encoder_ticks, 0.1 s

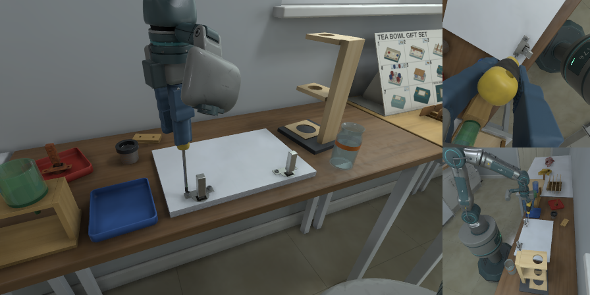R joints -11 9 117 0 55 -86, 452 79 163, 0 0 -100, -99 -12 0, 30. Torso joints 55. Base. Camera 88 210 378, 73 -43 -53, -50 -86 1
1926,2147,3377,2045,2669,1068,30,55,0,0,2048

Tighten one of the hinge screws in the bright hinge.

1928,2145,3381,2047,2666,1067,20,55,0,0,2048
